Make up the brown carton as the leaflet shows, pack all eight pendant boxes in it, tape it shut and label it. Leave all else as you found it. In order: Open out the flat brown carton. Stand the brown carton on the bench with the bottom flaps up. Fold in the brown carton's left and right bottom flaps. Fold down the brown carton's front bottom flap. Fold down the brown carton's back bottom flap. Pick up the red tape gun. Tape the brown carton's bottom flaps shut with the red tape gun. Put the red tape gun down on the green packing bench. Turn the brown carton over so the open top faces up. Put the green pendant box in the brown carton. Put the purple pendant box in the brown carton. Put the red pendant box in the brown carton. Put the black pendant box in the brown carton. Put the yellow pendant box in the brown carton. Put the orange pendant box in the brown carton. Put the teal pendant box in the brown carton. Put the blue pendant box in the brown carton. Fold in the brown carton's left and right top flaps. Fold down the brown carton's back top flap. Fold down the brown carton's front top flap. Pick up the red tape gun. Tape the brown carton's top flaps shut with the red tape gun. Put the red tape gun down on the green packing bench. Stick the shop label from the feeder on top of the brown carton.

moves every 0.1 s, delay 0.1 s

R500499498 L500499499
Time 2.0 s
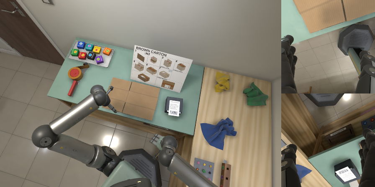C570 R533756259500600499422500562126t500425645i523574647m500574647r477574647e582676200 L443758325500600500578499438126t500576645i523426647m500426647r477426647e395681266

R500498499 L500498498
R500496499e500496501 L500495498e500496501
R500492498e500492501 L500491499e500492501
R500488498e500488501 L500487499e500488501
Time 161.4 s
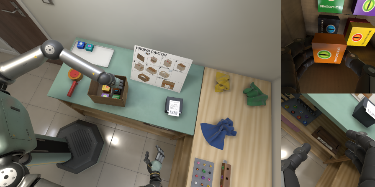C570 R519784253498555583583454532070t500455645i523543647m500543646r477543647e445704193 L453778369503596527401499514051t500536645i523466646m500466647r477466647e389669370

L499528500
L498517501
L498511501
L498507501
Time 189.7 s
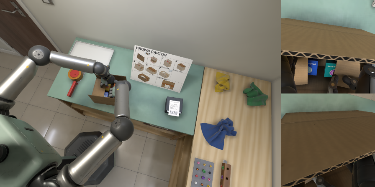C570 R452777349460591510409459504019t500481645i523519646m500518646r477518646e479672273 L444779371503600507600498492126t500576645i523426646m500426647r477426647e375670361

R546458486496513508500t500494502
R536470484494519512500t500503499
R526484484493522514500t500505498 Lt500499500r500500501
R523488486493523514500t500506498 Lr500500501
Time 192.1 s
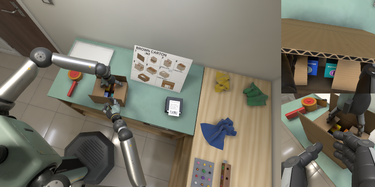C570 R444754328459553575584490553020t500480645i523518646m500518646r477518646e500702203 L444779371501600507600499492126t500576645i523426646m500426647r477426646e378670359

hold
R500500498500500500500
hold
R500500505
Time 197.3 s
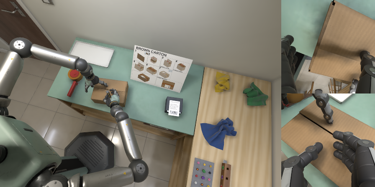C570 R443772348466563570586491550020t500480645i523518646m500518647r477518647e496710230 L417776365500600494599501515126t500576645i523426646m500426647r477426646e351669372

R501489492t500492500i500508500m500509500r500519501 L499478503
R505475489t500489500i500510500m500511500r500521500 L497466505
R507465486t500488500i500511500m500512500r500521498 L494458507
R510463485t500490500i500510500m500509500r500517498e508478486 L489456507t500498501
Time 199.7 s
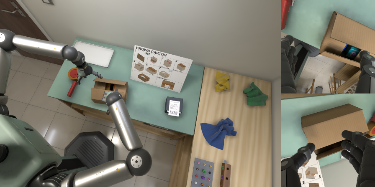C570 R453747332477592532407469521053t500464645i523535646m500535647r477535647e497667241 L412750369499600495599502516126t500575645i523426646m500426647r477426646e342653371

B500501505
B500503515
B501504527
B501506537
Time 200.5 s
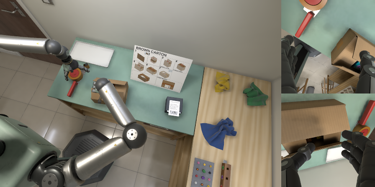C570 R432748350471592527405469504053t500464645i523535646m500535647r477535647e493667265 L385750380500600495594502534126t500575645i523426646m500426647r477426646e320653369

B501511573
R498499499 B501512575
B501512577
B501512577
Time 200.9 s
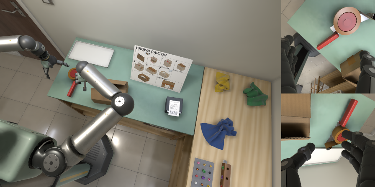C570 R401748368467592520406470483053t500464645i523535646m500535647r477535647e480667298 L349750386501600495584502554126t500575645i523426646m500426647r477426646e288653361

B501512576
B502512574
R500499499 B502511567
B501510561
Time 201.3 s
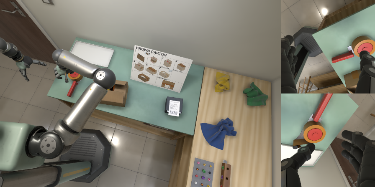C570 R366747378463592512413470462053t500464645i523535646m500535647r477535647e459667328 L311750383502600495569502572126t500575645i523426646m500426647r477426646e257653345

B501508554
B501507546
B501506537
B500504527
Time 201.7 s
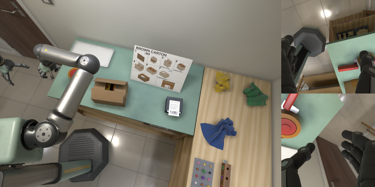C570 R341747379462592506420470448053t500464645i523535646m500535647r477535647e439667346 L286750376503600496557502582126t500575645i523426646m500426647r477426646e238653328

B500502517
hold
hold
hold
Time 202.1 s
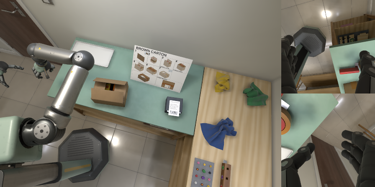C570 R335747379462592504422470445053t500464645i523535646m500535647r477535647e432667352 L280750373503600496554502584126t500575645i523426646m500426647r477426646e233654322

hold
hold
R500499499501498499500
R502500501505487497500
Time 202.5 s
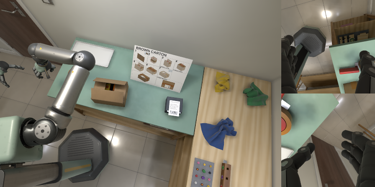C570 R336747379462592504422470445053t500464645i523535646m500535647r477535647e432667351 L281750374503600496554502584126t500575645i523426646m500426647r477426646e233653323

R505501502509474494500
R508502501511464491500
R510504499512458490500e485483502
R512507497511455491500e485484501
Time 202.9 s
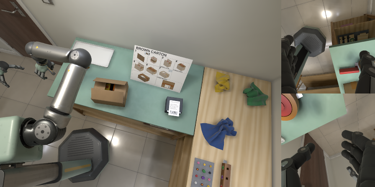C570 R338748380470595502452487413053t500464645i523535646m500535647r477535647e429664352 L281750374503600496554502584126t500575645i523426646m500426647r477426646e233653323

R514509496510455491500
R516512496510453491500
R518516496509453491500
R520520497507454492500
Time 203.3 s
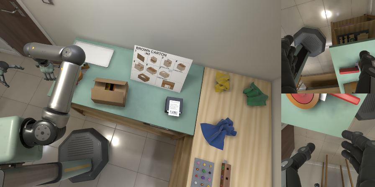C570 R345754379482598500519504402053t500464645i523535646m500535647r477535647e424658352 L281750374503600496554502584126t500575645i523426646m500426647r477426646e233654323

R523525497505452492500e489496502
R526529498504453492500e490497502
R528533498504454492500
R528532498503460493500e499512504
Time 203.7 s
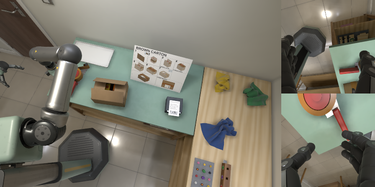C570 R356766378494600499579504439053t500464645i523535646m500535647r477535647e420656353 L281750374503600496554502584126t500575645i523426646m500426647r477426646e233654323

R523528498501469495500e502519505
R514517498500483497500
R505505499
R500499499501499500500
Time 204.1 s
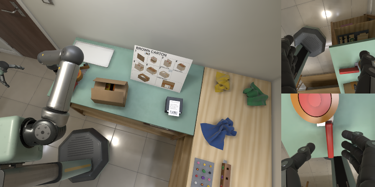C570 R364776378501600500596499473053t500464645i523535646m500535647r477535647e420661354 L281750374503600496554502584126t500575645i523426646m500426647r477426646e233653323

hold
hold
R501520496500501500500t500502500i500498500m500498500r500498500
R501539494500502500500t500505500i500495500m500495500r500495500e500535507
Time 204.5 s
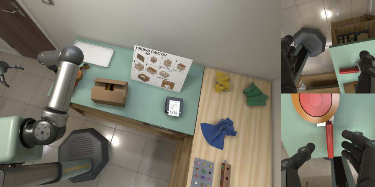C570 R364777378500600501596500473053t500464645i523535646m500535647r477535647e420661354 L281750373503600496554502584126t500575645i523426646m500426647r477426646e233653323

R501541495r500495500e500538506
R501534498t500505500i500495500m500495500r500495500
R500524499t500505500i500495500m500495500r500495500
R499514498t500505500i500495500m500495500r500495500
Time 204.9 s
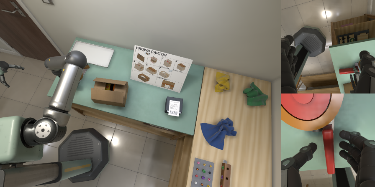C570 R364794377501600500596499471044t500468645i523530647m500530647r477530647e419675357 L281750374503600496554502584126t500575645i523426646m500426647r477426646e233654322

R500506498t500505500i500495500m500495500r500495500
R501502499t500505500i500495500m500495500r500495500
Rt500505500i500495500m500495500r500495500
Rt500505500i500495500m500495500r500495500
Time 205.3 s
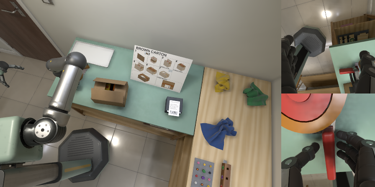C570 R364797377501600500596500471032t500474645i523524646m500524647r477524647e418677357 L281750374503600496554502584126t500575645i523426646m500426647r477426646e233654322

Rt500505500i500495500m500495500r500495500
R500500499t500505500i500495500m500495500r500495500
Rt500505500i500495500m500495500r500495500
Rt500505500i500495500m500495500r500494500
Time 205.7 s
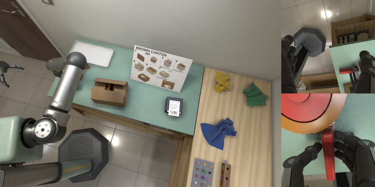C570 R364797377501600500596500471022t500479645i523519647m500519647r477519647e418678357 L281750374503600496554502584126t500575645i523426646m500426647r477426646e233654322

Rt500501500i500501500m500499500r500494500
Rt500506498i500497499m500497499r500497499
Rt500519491i500490496m500490496r500491496
Rt500531484i500484494m500484494r500485494
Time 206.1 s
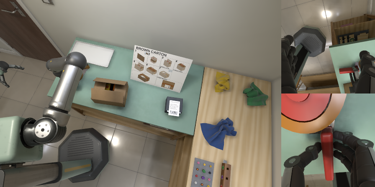C570 R364797377500600500596500471019t500480645i523517647m500517647r477516647e418678357 L281750374503600496554502584126t500575645i523426646m500426647r477426646e233654322

Rt500533481i500482493m500482492r500483492
Rm500482493
R500498500500501501500r500482492 Lt500499500i500502500m500502500r500502500
R497494502498503501500 Lt500495500i500506500m500505500r500506500
R492490505496505502500 Lt500492500i500509500m500508500r500509500
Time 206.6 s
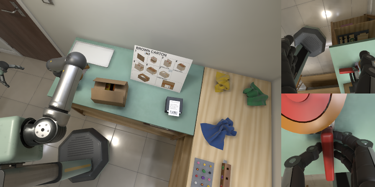C570 R364797377500600500596500471016t500482644i523516646m500516646r477515646e418678357 L281750374503600496554502584126t500575645i523427646m500427647r477427646e233654322

R487485510493509503500 Lt500490500i500510500m500510500r500510500
R483481516491514504500 Lt500490500i500510500m500510500r500510500
R479477524490519506500 Lt500492500i500510500m500511500r500510500
R478475530489522508500 Lt500493500i500511500m500511500r500511500
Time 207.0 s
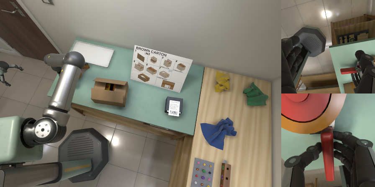C570 R358792381496599490591499458016t500482644i523516646m500516646r477515646e415677358 L281750374503600496554502584108t500565646i523439647m500438647r477439647e233654322

R481474535488524510500 Lt500494499i500511500m500511500r500512500
R485475538489525511500 Lt500493499i500511500m500511500r500511500
R491475540491526511500 Lt500493499i500505500m500504500r500505500
R496476541492527512500 Lt500492500i500505500m500504500r500504500
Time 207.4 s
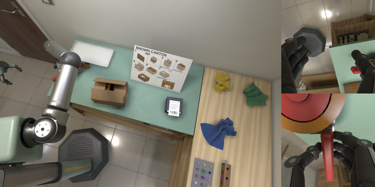C570 R349781397477595477570500429016t500482644i523516646m500516646r477515646e410680359 L281750374503600496554502584088t500557645i523451647m500451647r477452647e233654322

R503477542493527513500 Lt500491500m500503500
R509478541494528514500 Lt500500501m500502500
R514480538496528515500 Lt500496500i500504500m500505500r500504500
R520481534498528514500 Lt500499500i500501500m500501500r500501500
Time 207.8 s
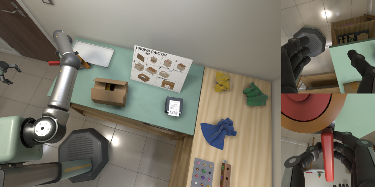C570 R349771416451585481535499406016t500482644i523516646m500516646r477515646e409685359 L281750374503600496554502584077t500550645i523456647m500455647r477456647e233654322

R525482531499529514500 Lt500495500i500499500
R528484526501528515500 Lt500496500i500501500m500501500r500501500
R532486520502529515500 Lt500499500i500499500m500499500r500499500
R534487515504529514500 Lt500499500m500500499
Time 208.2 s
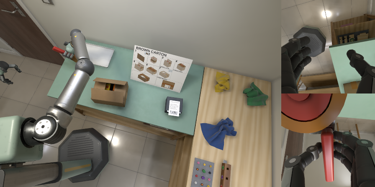C570 R358764431430571505493500400016t500482644i523516646m500516646r477515646e428692354 L281750374503600496554502584072t500547645i523457647m500457647r477457647e233654322

R535487509506530513500 Lt500499500m500499500
R532486503506527512500e548521459
R520476500507516512500
R505465499507503512500
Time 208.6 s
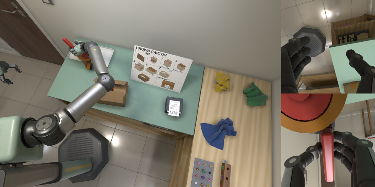C570 R374758437427555541451499413016t500482644i523517646m500516646r477515646e454704336 L281750374503600496554502584072t500547645i523457647m500456647r477457647e233654322

R499461499507497511500
R498462498507496510500
R500462498507496510500
R501463499507496508500
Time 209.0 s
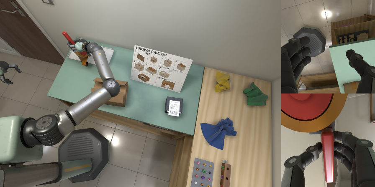C570 R375743437419538546450499413016t500483644i523517647m500516646r477515646e459704331 L281750374503600496554502584072t500546645i523457647m500456647r477457647e233654323

R506469503512496496500t500531483i500481492r500483493
R511477510517497484500
R511481519517501484500
R508484524513503489500
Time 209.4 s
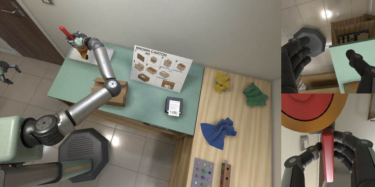C570 R378730440418533547456517412016t500483644i523517647m500516646r477515646e461700331 L281750374503600496554502584072t500546645i523457647m500456647r477457647e233654323

R504489516507503494500
hold
hold
R500497497501500499500
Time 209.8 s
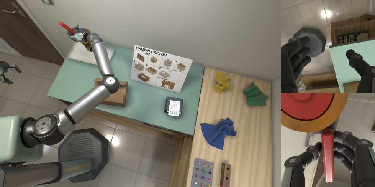C570 R381726447423535554456532416016t500483644i523517647m500516646r477515646e459697333 L281750374503600496554502584072t500546645i523457647m500456647r477457647e233654323

hold
hold
hold
hold
hold
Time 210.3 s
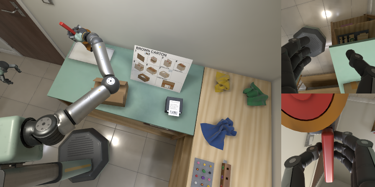C570 R381726447423535554456532416016t500483644i523517647m500516646r477515646e459697333 L281750374503600496554502584072t500546645i523457647m500456647r477457647e233654323

R498497497 L499499497
hold
hold
hold
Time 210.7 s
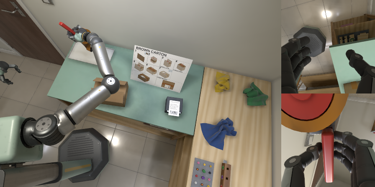C570 R381726447423535554456532416016t500483644i523517647m500516646r477515646e459697333 L281750373503600496554502584072t500546645i523457647m500456647r477457647e233654322

B500500497
B498501490
B496502479
B494503468
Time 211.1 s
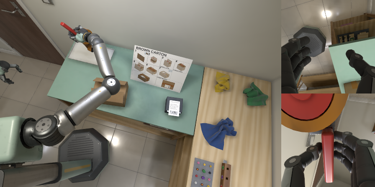C570 R384726446425535555454532417016t500483644i523517647m500516646r477515646e460697331 L283750375503600496555502583072t500546645i523457647m500456647r477457647e233654323

B493503458
B491504449
B490505440
B489506433
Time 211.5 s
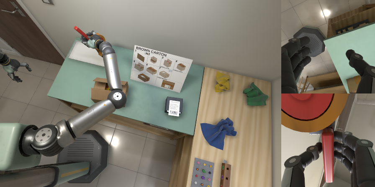C570 R410726434433535565443532424016t500483644i523517647m500516646r477515646e469697313 L300750378502600495566502575072t500546645i523457647m500456647r477457647e242653333

Ri500480491m500481492 B488507428
B488507427
B488507424
B487507421
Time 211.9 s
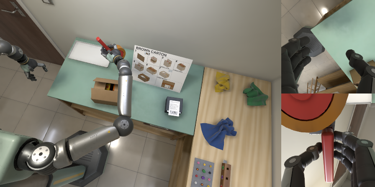C570 R448726409449535579428532439016t500483644i523517647m500516646r477515646e478697279 L328750378501600495581502558072t500546645i523457647m500456647r477457647e261653347

B487507423
B488506428
B488506431
B489506436
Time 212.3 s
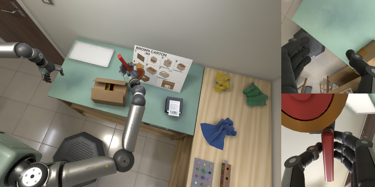C570 R480726375469535588415532457016t500483644i523517647m500516646r477515646e479697241 L356750372500600495593502538072t500546645i523457647m500456647r477456647e284653358

B491505446
B493504455
L498500501 B494503463
B495502473
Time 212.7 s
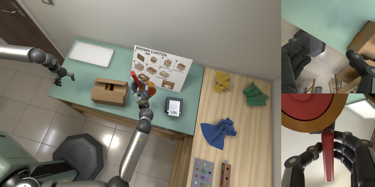C570 R497726347483535592410532471016t500483644i523517647m500516646r477515646e474697213 L374750365499600495597502523072t500546645i523457647m500456647r477457647e303654362

B497501483
hold
hold
R498498501
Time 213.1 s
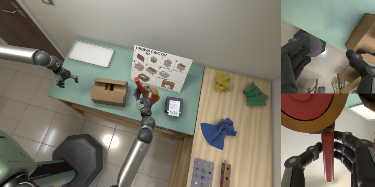C570 R501726339487535593409532475016t500483644i523517647m500516646r477515646e471697204 L379750362499600495598502518072t500546645i523457647m500456647r477456647e309654363

hold
hold
hold
R498499499 L498500499
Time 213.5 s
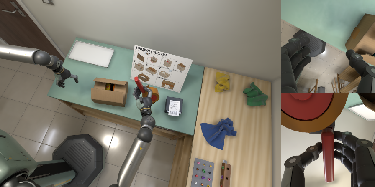C570 R501726340487535593409532475016t500483644i523517647m500516646r477515646e472697205 L379750362499600495598502519072t500546645i523457647m500456647r477456647e308654363

R498505500e500507504 L498506500e503508500
R498513500t500530484i500479491r500484494e500515504 L498515500e503516500
R498519500e500520504 L499521500e503522500
R499520500e500521504 L499522500e503523500
